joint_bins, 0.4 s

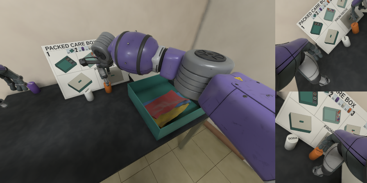R joints 121 -4 -86 62 64 -64 42, 618 169 134, 0 0 -100, 88 48 0, 56, tips 15 11 124, 24 82 126, 6 83 125, -10 40 66. L joints 150 98 -96 126 78 -81 36, 418 397 220, 0 0 -100, -99 -15 0, 60, tips 15 -9 124, 21 -84 126, 4 -84 126, -12 -85 121. Torso joints 356. Base. Head 0 42. Camera 189 -1 442, 74 0 -67, 0 -100 0

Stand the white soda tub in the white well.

128 131 128 133 127 127 131 148 128 128 128 128 128 128 128 128 128 128 128 128 129 129 129 130 128 126 129 160 128 128 128 128 128 128 128 128 128 128 128 128 128 147 140 158 128 128
